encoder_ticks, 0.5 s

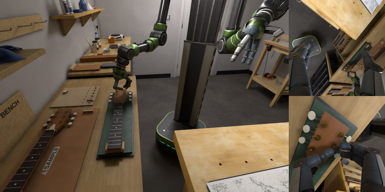R joints 2 11 82 -7 -61 -168, 576 -243 80, -12 2 -99, -97 21 13, 12, tips 0 -15 129, 12 14 130, -12 14 131. L joints 32 -4 141 40 -92 148, 441 323 348, 27 -9 -96, 91 -31 29, 126, tips 0 75 145, 12 -74 147, -12 -74 147. Torso joints 831. Base. Camera 1137 335 557, -67 -49 -56, -58 81 -2
2066,2173,2980,1973,1359,134,12,0,-15,129,12,14,130,-12,14,131,2411,2007,3651,2508,997,3737,126,0,75,145,12,-74,147,-12,-74,147,831,0,0,2048

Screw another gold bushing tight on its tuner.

2072,2191,2927,1992,1391,111,12,0,-15,130,12,14,130,-12,15,131,2411,2007,3651,2508,997,3737,126,0,75,145,12,-74,147,-12,-74,147,831,0,0,2048
